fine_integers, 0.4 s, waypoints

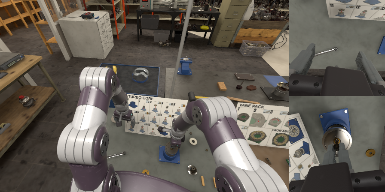R 385 -46 1035, 0 0 -100, -99 -14 0, 12. L 411 259 1094, 1 0 -100, 1 -100 0, 94. Base. Camera 20 24 1789, 67 19 -72, 28 -96 0
38458,-4633,103504,-23689,20578,-37,1217,41132,25943,109413,31396,82,119,9400,0,0,0

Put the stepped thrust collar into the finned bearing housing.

38487,-4624,100701,-23649,20542,-71,28,41136,25927,109414,31406,82,127,9400,-12,0,0
